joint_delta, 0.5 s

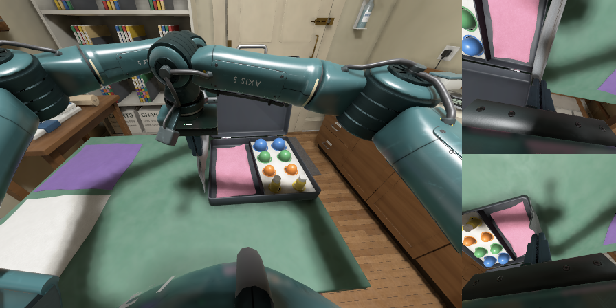R joints 103 -5 -83 82 -89 95 -101, 412 123 170, 19 3 -98, -16 99 0, 2. L joints 108 26 -99 73 -84 87 -125, 588 153 167, 20 3 -98, -16 99 0, 2. Torso joints 261. Base. Head 6 40. Camera 114 8 419, 76 7 -65, 10 -100 0

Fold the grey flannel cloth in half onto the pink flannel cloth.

R471508474524476473513498 L473505490520480470517498 B500500500
